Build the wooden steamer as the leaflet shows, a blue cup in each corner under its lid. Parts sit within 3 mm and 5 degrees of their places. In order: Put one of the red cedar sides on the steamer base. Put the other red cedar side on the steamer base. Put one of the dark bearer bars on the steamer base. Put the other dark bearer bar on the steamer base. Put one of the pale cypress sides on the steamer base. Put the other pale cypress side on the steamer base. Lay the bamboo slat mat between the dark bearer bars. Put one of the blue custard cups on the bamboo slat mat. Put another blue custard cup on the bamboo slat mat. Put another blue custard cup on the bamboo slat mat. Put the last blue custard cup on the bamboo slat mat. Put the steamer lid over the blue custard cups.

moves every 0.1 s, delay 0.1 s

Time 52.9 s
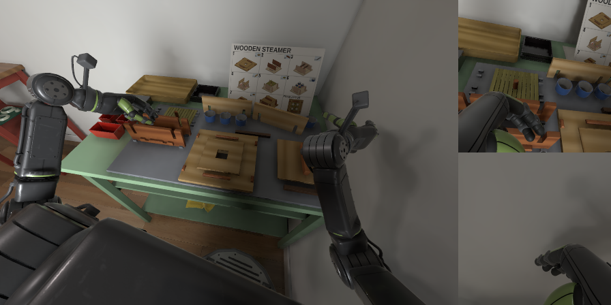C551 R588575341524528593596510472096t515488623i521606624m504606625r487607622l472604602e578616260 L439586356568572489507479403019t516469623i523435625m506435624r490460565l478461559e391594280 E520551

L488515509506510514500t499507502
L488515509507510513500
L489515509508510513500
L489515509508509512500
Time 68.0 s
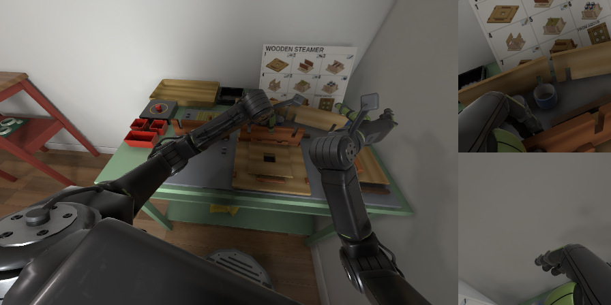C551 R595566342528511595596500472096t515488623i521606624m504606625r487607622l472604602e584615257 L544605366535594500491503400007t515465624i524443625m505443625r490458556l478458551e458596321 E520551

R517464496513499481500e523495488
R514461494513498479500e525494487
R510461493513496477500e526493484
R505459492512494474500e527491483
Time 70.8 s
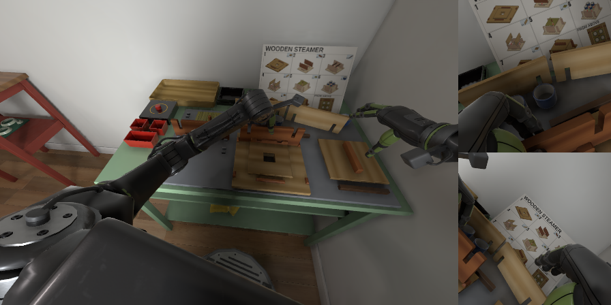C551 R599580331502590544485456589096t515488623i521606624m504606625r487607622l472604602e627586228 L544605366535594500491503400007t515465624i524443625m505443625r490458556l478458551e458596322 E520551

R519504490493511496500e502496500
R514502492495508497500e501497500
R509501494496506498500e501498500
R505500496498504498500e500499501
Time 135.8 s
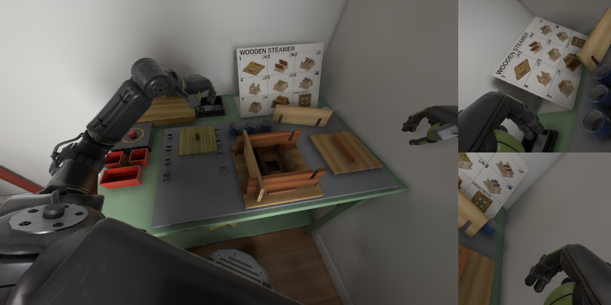C551 R636582334520594529513468594026t515526625i524567626m507567626r490540566l479539559e627584232 L483582372509594533439532427027t515474624i523433625m506432625r490460566l478461559e406586310 E520551

hold
hold
L501499499
hold
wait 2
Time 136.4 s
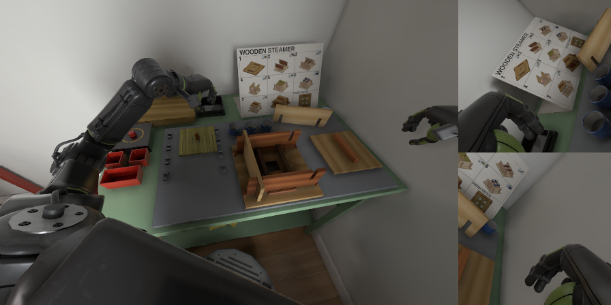C551 R636582334520594529513468594026t515526625i524567626m507567626r490540566l479539559e627584232 L483582372509594533439532427027t515474624i523433625m506432625r490460566l478461559e407586310 E520551

B500499503
B501495513
B503490528
B505484542
L502499499 B507480553
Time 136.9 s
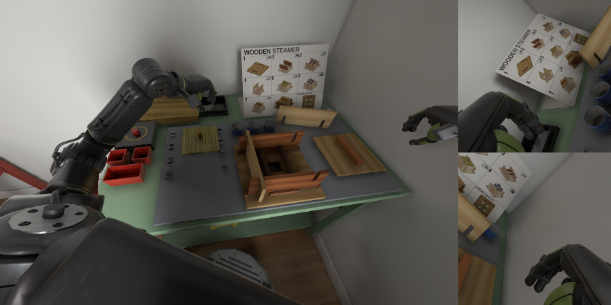C551 R637582334520594529513468594026t515526625i524567626m507567626r490540566l479539559e629584235 L484582372510594533439532427027t515474624i523433625m506432625r490460566l478461559e407586309 E520551

B508477562
B509475570
B510473574
B510473574
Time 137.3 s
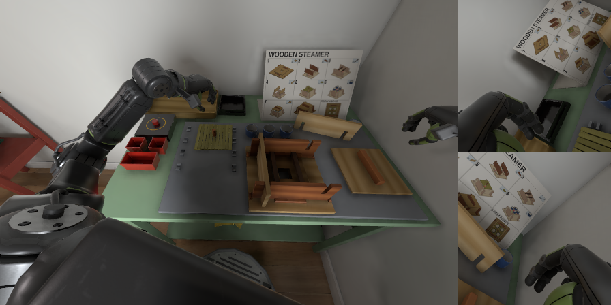C551 R636582334520594529513468594026t515526625i524567626m507567626r490540566l479539559e627584233 L483582372509594533439532427027t515474624i523433625m506432625r490460566l478461559e407586311 E520551

B509474571
B508476565
B507479557
B506483548
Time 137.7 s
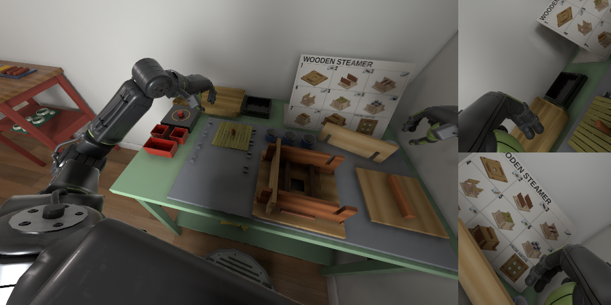C551 R636582334520594529513468594026t515526625i524567626m507567626r490540566l479539559e628584235 L483582372509594533439532427027t515474624i523433625m506432625r490460566l478461559e406586308 E520551

B504488534
B502493519
hold
hold
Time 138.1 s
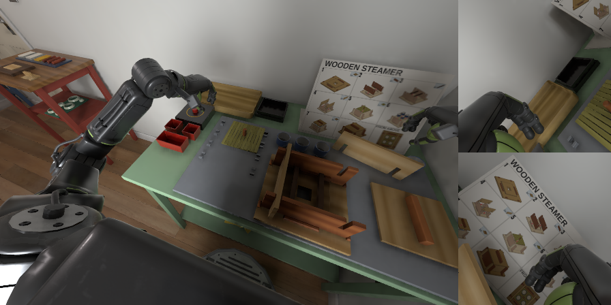C551 R636583333520594529513468594026t515526625i524567626m507567626r490540566l479539559e626584232 L483582372509594533439532427027t515474624i523433625m506432625r490460566l478461559e406586310 E520551

hold
hold
hold
hold
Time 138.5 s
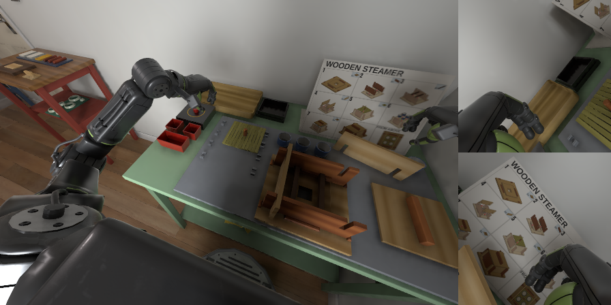C551 R636582333520594529513468594026t515526625i524567626m507567626r490540566l479539559e627584232 L483582372509594533439532427027t515474624i523433625m506432625r490460566l478461559e407586310 E520551

hold
hold
E495500
E474500
E442500
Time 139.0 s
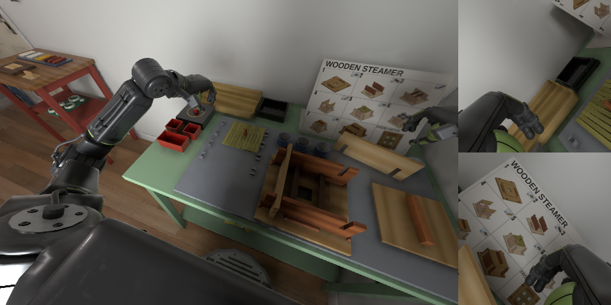C551 R636582334520594529513468594026t515526625i524567626m507567626r490540566l479539559e627584233 L483582372509594533439532427027t515474624i523433625m506432625r490460566l478461559e407586310 E520551

E409500
E387499
E383499
E399499
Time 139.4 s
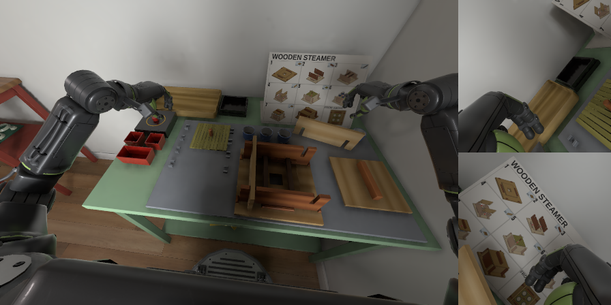C551 R598582370510594534483468593026t515526625i524567626m507567626r490540566l479539559e621584271 L440582359499594534465532412027t515474624i523433625m506432625r490460566l478461559e387586276 E502551

E431500
hold
hold
hold
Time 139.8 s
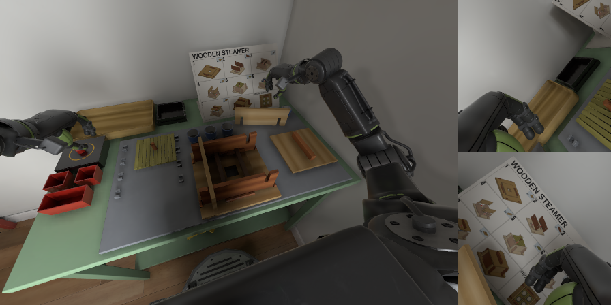C551 R544582394498594535452468582026t515526625i524567626m507567626r490540566l479539559e600584310 L400582329487594532498532405027t515474624i523433625m506432625r490460566l478461559e379586233 E482551

hold
hold
hold
R498500500499503499500t500499500i500501500m500501500
R496501501497506498500
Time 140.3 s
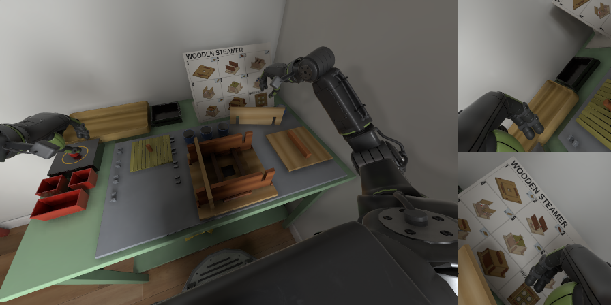C551 R541582395497594535450468581026t515526625i524567626m507567626r490540566l479539559e598584311 L398582327486594531499532405027t515474624i523433625m506432625r490460566l478461559e379586231 E481551

R494504503495510497500
R493509505493514497500
R492512506492516496500
R492514505492517496500
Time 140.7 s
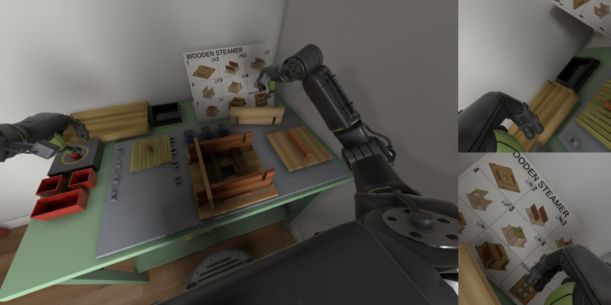C551 R539585397505596528462476589028t515525625i524568626m507568626r490540566l479539559e592584316 L398582328486594531499532405027t515474624i523433625m506432625r490460566l478461559e379586231 E481551

R493515505491517497500
R493517506491517497500
R493517506491516498500
R494518505492514499500
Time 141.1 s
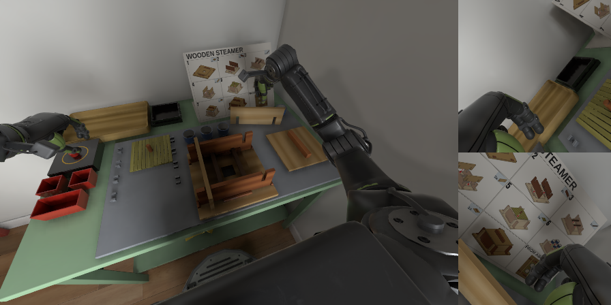C551 R536592399515598512485490598028t515525625i524568626m507568626r490540566l479539559e581584322 L399582327486594531499532405027t515474624i523433625m506432625r490460566l478461559e379586231 E481551

R496515504495510499500
R498512502497507499500
R500506500
hold
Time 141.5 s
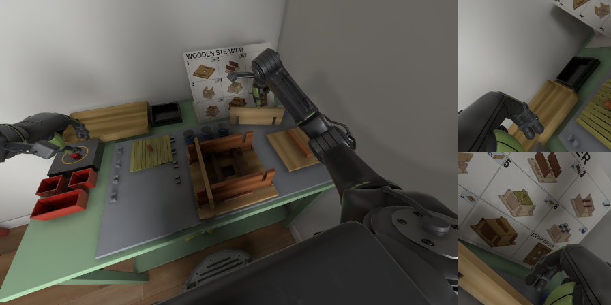C551 R534599400517598500501499600028t515525625i524568626m507568626r490540566l479539559e573584324 L399582327486594531499532405027t515474624i523433625m506432625r490460566l478461559e379586231 E481551

R501499499500500500500
hold
R500500500i500499500
R500505500
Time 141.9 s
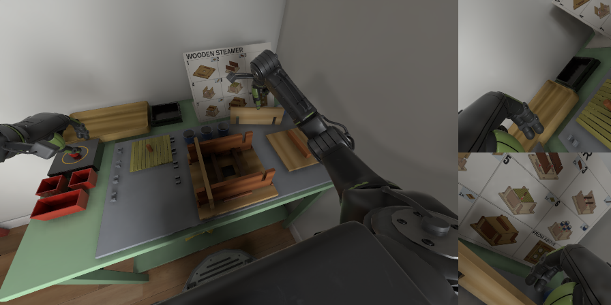C551 R534600400517598500502500600028t515525625i524568626m507568626r490540566l479539559e573584324 L399582327486594531499532405027t515474624i523433625m506432625r490460566l478461559e379586231 E481551

R501511499t500502500m500499500
R501514499t500501500i500499500
R501513499t500501500
R500512499t500501500i500499500m500499500
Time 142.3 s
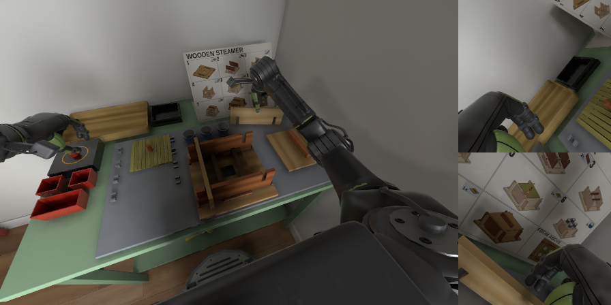C551 R534605400517598500502500600026t515526624i524567626m507568626r490540566l479539559e573586323 L399582327486594531499532405027t515474624i523433625m506432625r490460566l478461559e379586231 E481551

R500511499
hold
R501501499
hold
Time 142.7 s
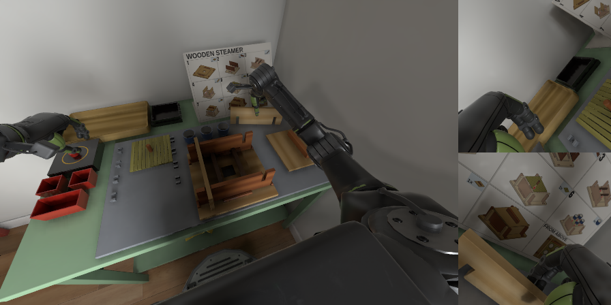C551 R534609400517598500502500600024t515527624i524566626m507567626r490540566l479539559e573588322 L399582327486594531499532405027t515474624i523433625m506432625r490460566l478461559e379586231 E481551

Rt500505500i500494500m500494500
hold
Rt500505500i500494500m500494500
Rt500505500i500494500m500494500
Rt499505500
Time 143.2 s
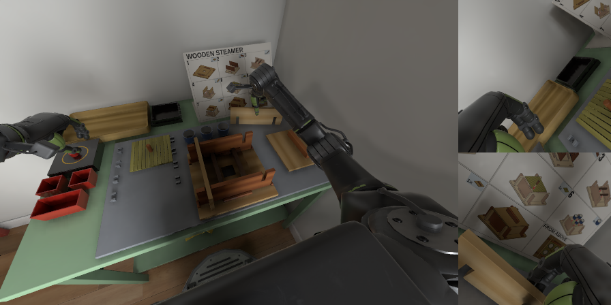C551 R534609400517598500502500600013t516532625i524560626m507560626r490540566l479539559e573588322 L399582327486594531499532405027t515474624i523433625m506432625r490460566l478461559e379586231 E481551

Rt500501500i500498500m500499500
Rt501510497i499495498m499496498r500500499l500500499
Rt502518493i498491496m499492495r500500497l500500497
R500494499t502518493l501500497
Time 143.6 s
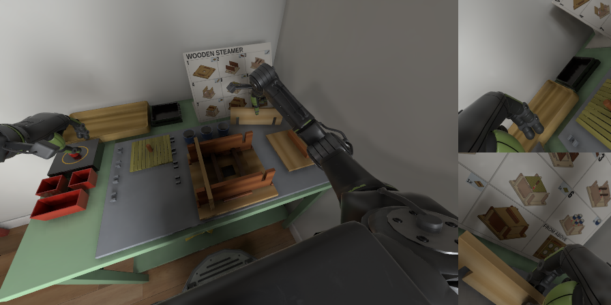C551 R534609400517598500502500600008t515535624i524558626m506558625r490540565l479539558e573588322 L399582327486594531499532405027t515474624i523433625m506432625r490460566l478461559e379586231 E481551

R500485499t502518494i498490497m500490496r500500497
R500472497500498500500t502520492i498488496m499489495r500500497l501501498
R500460494500496500500t502523491i497487495m499488495l500500498
R499453488500491500500t502521492i497489496m499489495r500500497l500500498
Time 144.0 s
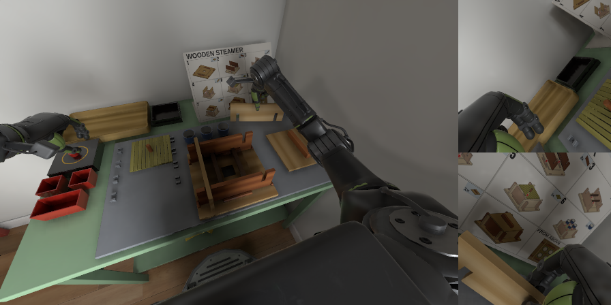C551 R534601400517598500500500600007t515535624i524557626m506557625r490540561l479540556e573586323 L399582327486594531499532405027t515474624i523433625m506432625r490460566l478461559e379586231 E481551

R498454482500486500500t502519493m500491496r500500497l500500498
R498461477500483500500t502518493i498491496m500492496l500501498e513487501
R498469476500481500500t501516495i499491497r500501497l500501498e515490499
R497477476500481500500t501515495i499492497m499493497l500501498
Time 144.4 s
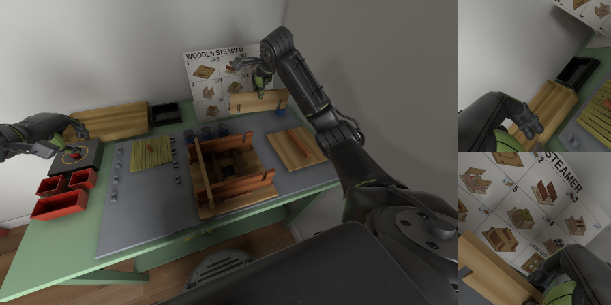C551 R533583392517598504479500598007t515535624i523557625m507557625r490540558l479540553e576579325 L399582327486594531499532405027t515474624i523433625m506432625r490460566l478461559e379586231 E481551

R497481476500481501500
R497485476499481501500t501514495i499493497m499494497r499501499l500501499
R497488476499481500500t501513496
R497489476500481500500i499493498r500502499
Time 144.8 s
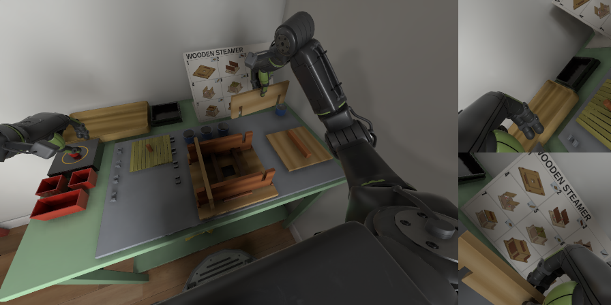C551 R531576383515599509452499588007t515535624i524557625m506557625r490542556l478541551e582578324 L399582327486594531499532405027t515474624i523433625m506432625r490460566l478461559e379586231 E481551

R498490476500482500500t501514495m500493497
R498493476500482500500t502515495e513497495
R498494477500481500500i498492497e517493494
R497495476499481500500t501514496e515495494
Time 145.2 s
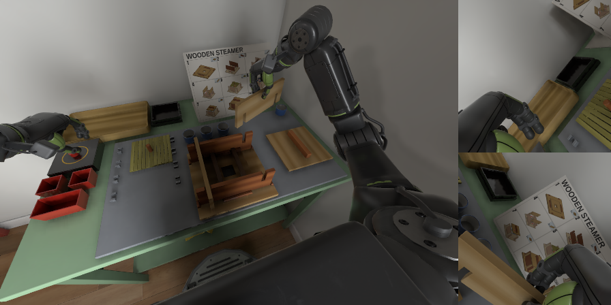C551 R530573373512598513430499571007t515535624i524557626m506557626r490543556l478542551e587577322 L399582327486594531499532405027t515474624i523433625m506432625r490460566l478461559e379586231 E481551

R497495476499481500500
R497497477500481500500t501513496i498494497m500494497
R497498477500481500500t501512496i499494498
R497499476499481500500t501511496
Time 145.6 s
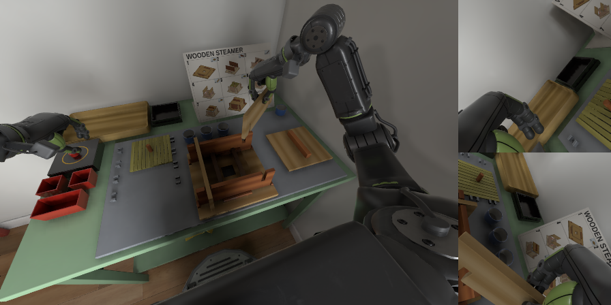C551 R528572363508598516413499549007t515535625i524557625m507557625r490543556l478542551e592576319 L398582327486594531499532405027t515474624i523433625m506432625r490460566l478461559e379586231 E481551

R498499476499482501500t501512496i499494498
R498500477500482500500e508501495
R497501477500481500500t502514496i498493498e512496494
R497502477500481500500t502515495m499493497
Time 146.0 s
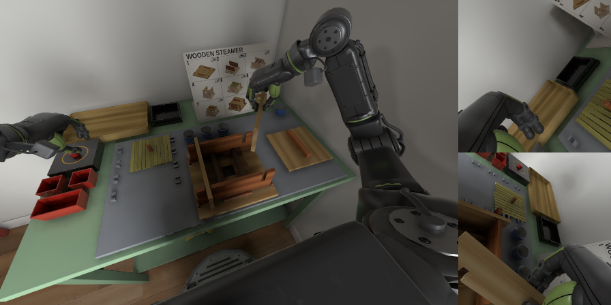C551 R527572352503598518402499519007t515535624i524557626m507557625r490543556l478542551e596577317 L398582327486594531499532405027t515474624i523433625m506432625r490460566l478461559e379586231 E481551

R498503477500481500500i498493497
R497504477499481500500t501514495
R497505477499481500500t501513496i499493497m499494497
R497507478500482500500t501514495
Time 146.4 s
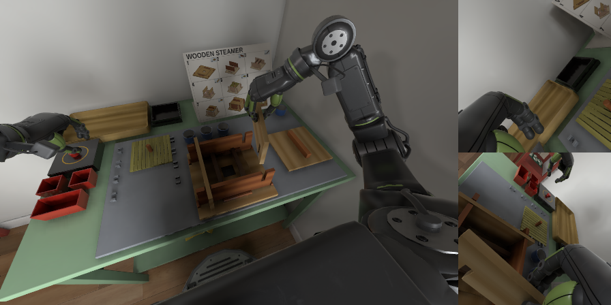C551 R525574344498598518400499494007t515535624i523557625m506557625r490543556l478542551e597578316 L398582328486594531499532405027t515474624i523433625m506432625r490460566l478461559e379586231 E481551

R498509479500483500500t502516494i499491497m499492496
R498510483500486500500
R499511488500491500500t502517494
R499508493500495500500t502518494i498490497
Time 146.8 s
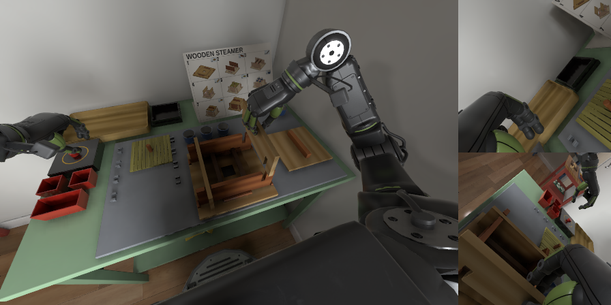C551 R524578336494598517404499472007t515535624i524557625m506557625r490543556l478542551e597581314 L398582328486594531499532405027t515474624i523433625m506432625r490460566l478461559e379586231 E481551

Rm500491496
hold
Rt502517494i498491496m500492496
Rt501515495i498492497m500493497
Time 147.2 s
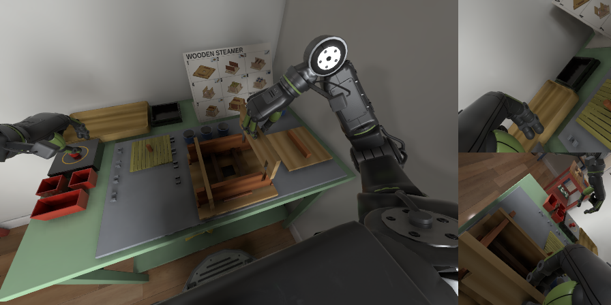C551 R524580335494598517405499469007t515535624i524557626m506557625r490543556l478542551e597582313 L398582328486594531499532405027t515474624i523433625m506432625r490460566l478461559e379586231 E481551

Rt501514495i498493497m500494497
R501499499t501513496
R502499499
hold
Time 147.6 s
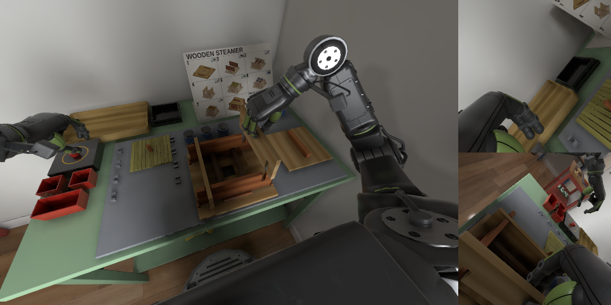C551 R524580335494598517405499469007t515535624i524557625m507557625r490543556l478542551e597582313 L398582328486594531499532405027t515474624i523433625m506432625r490460566l478461559e379586231 E481551

Rt501514495
hold
hold
R499502499500501501500t502515495i498492497m499493497
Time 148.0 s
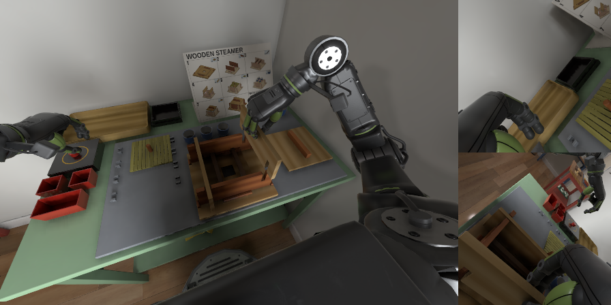C551 R524580335494598517405499469007t515535624i524557625m507557625r490543556l478542551e597582313 L398582328486594531499532405027t515474624i523433625m506432625r490460566l478461559e379586231 E481551

R498505499499503501500t502516495m499492497
R499511499t502517494i498491497
R500516498
R500521498
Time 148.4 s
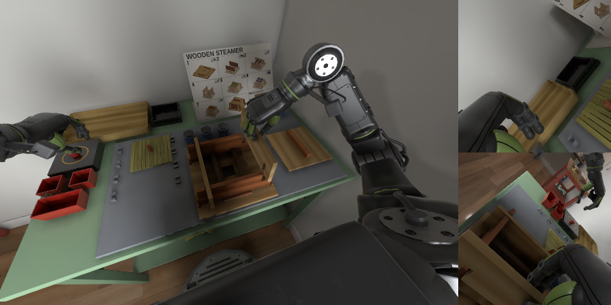C551 R523584335493598516404498472007t515535624i523557626m506557626r490543556l478542551e598584311 L398582328486594531499532405027t515474624i523433625m506432625r490460566l478461559e379586231 E481551

R500522499501500501500t502516495i499492497
R501518499
R501512499t501514495m500493497
R500508499500500500500i499493497m500494497
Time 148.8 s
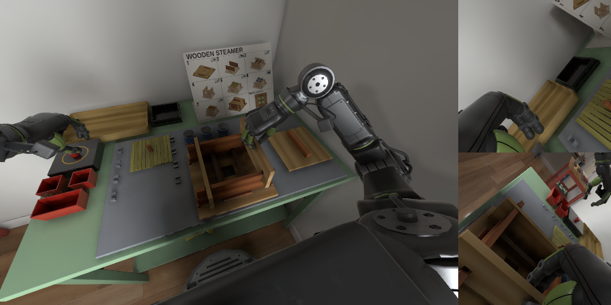C551 R523593335493598517404498472007t515535624i524557626m506557626r490543556l478542551e601588307 L398582328486594531499532405027t515474624i523433625m506432625r490460566l478461559e379586231 E481551

R500509499t501513496
R500515499t501512496
R500520499t501514496
R501518499t502515495i498492498m499493497
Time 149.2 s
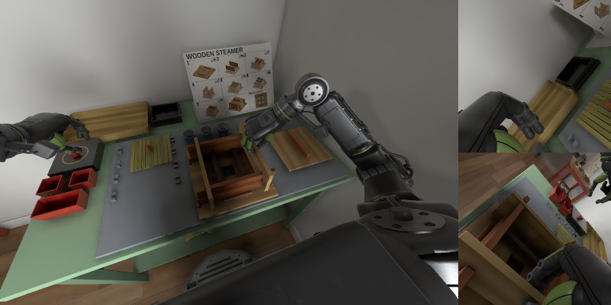C551 R523599335493598517404498472007t515535624i524557625m507557625r490543556l478542551e602590304 L398582328486594531499532405027t515474624i523433625m506432625r490460566l478461559e379586231 E481551

R501513499t502516495
R500509499
R500507499t501514495
R500504499t501513496i498493497m499494497
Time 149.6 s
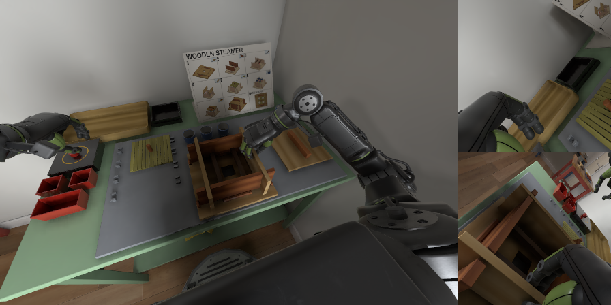C551 R523605335493598517404498472007t515535624i524557626m506557626r490543556l478542551e603592301 L398582328486594531499532405027t515474624i523433625m506432625r490460566l478461559e379586231 E481551

Rt501511496i498494497
Rt501511497i499495498m500495498
Ri499494498
Ri499495498 L501499500t500503500i501497500m500498500
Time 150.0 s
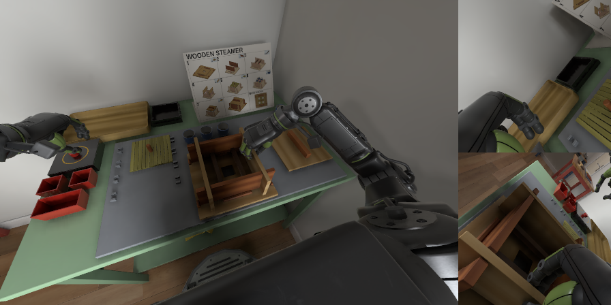C551 R523605336493598517404498472008t515535624i524557625m506557625r490543556l478542551e604592301 L398582328486594531499532405027t515474624i523433625m506432625r490460566l478461559e379586231 E481551

Rt500504499i499498499m499498499 L506500504499501500500
R501500499t500499500i500501500m499501500 L511504510497502501500
Rt500497500i500503500m499503500 L518513519496504502500i500499500
Rt500495500i500505500m500505500 L524522525496505502500
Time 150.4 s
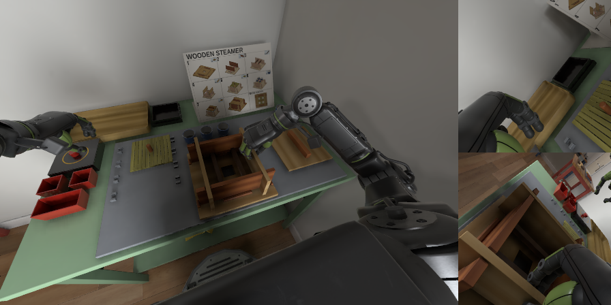C551 R523605336493598517404498472010t515533625i523558625m506558626r490543556l478542551e604592301 L401584331486595529497529404032t515477624i524430625m506430625r490460566l478461559e380586235 E481551

Rt500490500i500510500m500510500r500498504l500499504 L527529528496505501500
R500497499t500494500i500508500r500499504l500499503 L528531529495505501500
R500489498m501505500r500498507l501498506 L528532529493506502500
R501480500l500499503 L527532528491506503500
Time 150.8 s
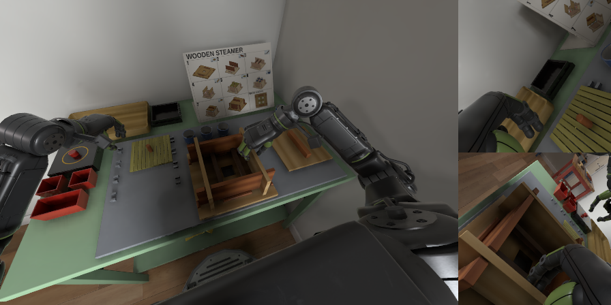C551 R523605335493598517404498472027t515525625i523567625m506568626r490542559l478541554e603592301 L413597343486596522489521403033t515477624i524430625m506430625r490460566l478461559e387591247 E481551

R503474507500505501500r499500503l500500503 L525531527489505504500
R505474515500510502500r500500502l500500502 L522527524489504504500
R507479522500514503500r500500502l501499502 L516519516492502504500
R508486526501517504500l501500501 L510511509495501503500
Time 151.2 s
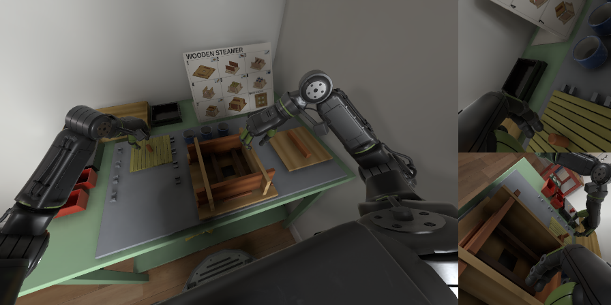C551 R525595340493598517402496481028t515525625i523568625m507568626r490541564l478540558e603589304 L422610354482598508482504402033t515477624i524430625m506430625r490460566l478461559e396592261 E481551

R508490526502518504500r500500502l501500501 L504504503
R508491526503518503500l500500501
R508491526503518503500 L499499498500500500500
R508492527504518504500
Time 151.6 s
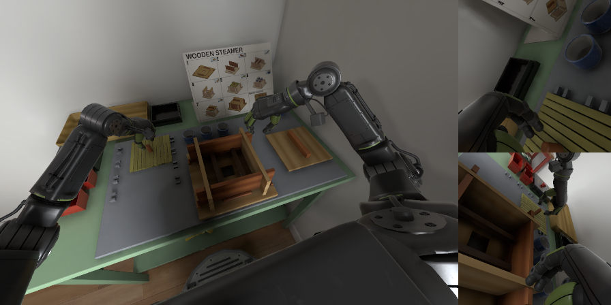C551 R529591352493597522401491507028t515525625i523568625m507568626r490541566l479539559e604587304 L424612355480598505481501402033t515477624i524430625m506430625r490460566l478461559e399592265 E481551

R508493527504518505500e499504498
R508493526504518505500
R508493526504517504500
R508493526503517504500 L499499499
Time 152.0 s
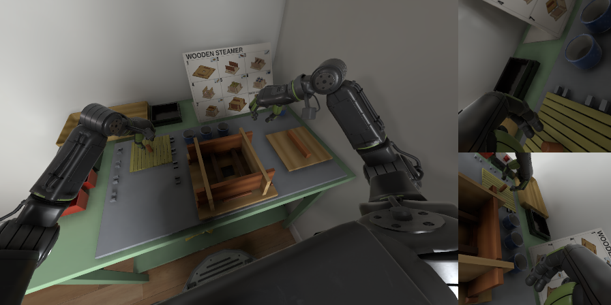C551 R532588364492596528407483532028t515525625i523568625m507568626r490541566l478539560e604588303 L424612355480598504481501402033t515477624i524430625m506430625r490460566l478461559e399592265 E481551

R507494526502517505500
R507494526502517506500
R508494526502517505500
R508493527501517505500
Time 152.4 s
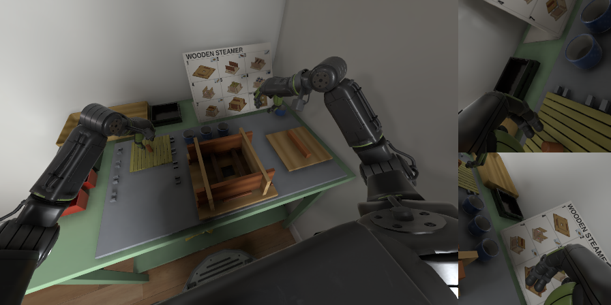C551 R536586376493594533420475554028t515525625i523568625m507568626r490541566l478539560e603588304 L424612355480598504481501402033t515477624i524430625m506430625r490460566l478461559e399592265 E481551

R507493527500517505500
R507494527499517505500
R507494525499517504500
R506494522500515503500
